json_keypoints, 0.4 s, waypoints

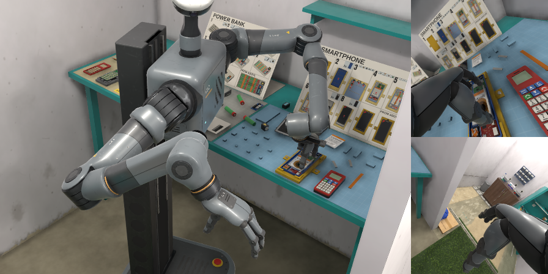R 352 -494 255, 0 0 -100, 100 0 0, 96, tips 17 -13 122, 29 106 123, 6 107 125, -18 107 121. L 450 137 48, 1 1 -100, -22 -97 -1, 47, tips 17 -3 124, 27 -89 125, 6 -44 74, -13 -41 65. Base. Camera 521 -1208 1026, -26 78 -57, 94 33 2
{"right": {"points": [352.8, -493.5, 374.6, 294.4, -493.7, 254.8, 410.4, -494.0, 254.4], "thumb": [16.8, -12.7, 121.9], "index": [29.1, 106.0, 123.5], "middle": [5.6, 107.0, 124.6], "ring": [-18.0, 106.8, 121.1]}, "left": {"points": [448.8, 135.9, 167.9, 442.2, 104.4, 47.5, 457.1, 169.5, 48.2], "thumb": [17.1, -3.1, 124.1], "index": [27.4, -89.3, 125.5], "middle": [5.6, -43.7, 73.6], "ring": [-13.2, -40.7, 65.2]}, "base": [0.0, 0.0, 0.000]}

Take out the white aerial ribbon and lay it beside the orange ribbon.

{"right": {"points": [353.2, -493.5, 374.3, 294.8, -493.9, 254.5, 410.8, -494.1, 254.1]}, "left": {"points": [448.2, 135.7, 166.9, 440.4, 102.1, 46.5, 456.1, 171.7, 47.2], "thumb": [17.0, -1.5, 124.1], "index": [27.9, -91.6, 125.5], "middle": [5.6, -43.8, 74.6], "ring": [-13.1, -40.6, 66.1]}, "base": [0.0, -0.1, 0.000]}
